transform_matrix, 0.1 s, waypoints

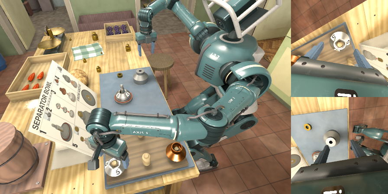R 400 -201 188, 1 0 -100, -97 -25 -1, 68. L 587 398 116, -1 1 -100, 85 -53 -1, 96. Base. Camera 486 682 676, -6 -72 -69, -99 11 -3
right matrix: 0.245 -0.969 0.007 0.400 -0.969 -0.245 0.002 -0.201 -0.001 -0.008 -1.000 0.188; gripper: 0.068
left matrix: 0.531 0.847 -0.007 0.587 0.847 -0.531 0.006 0.398 0.001 -0.009 -1.000 0.116; gripper: 0.096
base: 0.000 0.000 0.000

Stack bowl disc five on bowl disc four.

right matrix: 0.258 -0.966 0.006 0.400 -0.966 -0.258 0.000 -0.201 0.001 -0.006 -1.000 0.189
left matrix: 0.531 0.848 -0.007 0.588 0.848 -0.531 0.006 0.399 0.001 -0.009 -1.000 0.098
base: 0.000 0.000 -0.001
